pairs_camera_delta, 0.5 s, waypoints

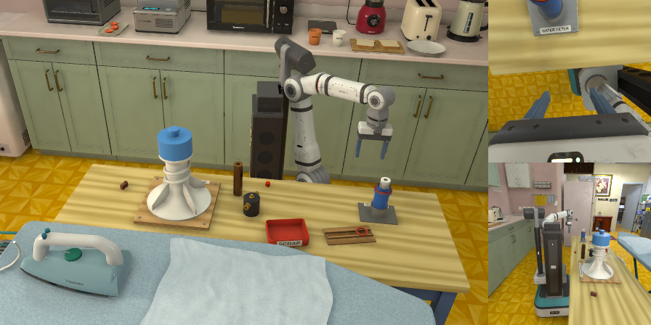R 452 -29 1654, -2 83 56, -99 -8 8, 78. Base. Camera 1028, 2 -82 -57

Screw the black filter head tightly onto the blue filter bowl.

position x=+0 y=+0 z=+0 | base forward=-51 left=-3 turn_left=+2.4
